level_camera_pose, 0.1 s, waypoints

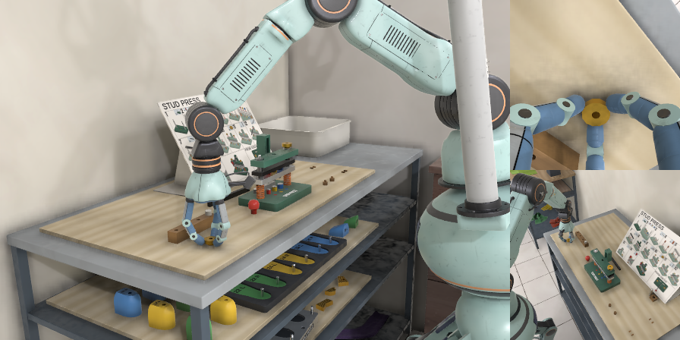R -107 414 1033, 0 100 0, -31 0 -95, 25, tips 0 -20 147, 19 10 146, -17 10 147. Base. Camera 441, -1 25 97, 100 3 0
R473603508500600500469500405025t500500500i500500500m500500500 B500500500

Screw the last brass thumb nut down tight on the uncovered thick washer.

R473603508500600500468500405009t500506497i493496497m508495496 B500501500
